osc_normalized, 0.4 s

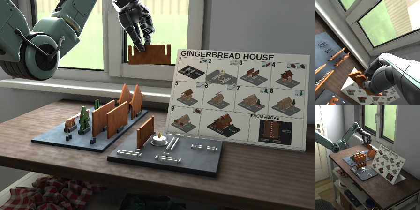R 714 -183 277, -9 -40 -91, 99 -9 -6, 1, tips 19 45 148, 30 65 150, 8 66 150, -13 51 67. Base. Camera -195 -501 351, 93 27 -26, 28 -96 2

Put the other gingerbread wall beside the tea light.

[-0.109, -0.172, -0.162, 0.010, -0.031, -0.454, 1.00, 0.000, 0.000, 0.000, 0.000, 0.000, 0.000, 0.000, 0.000, 0.000, 0.000, 0.000, 0.000, 0.000, 0.000, 0.000]
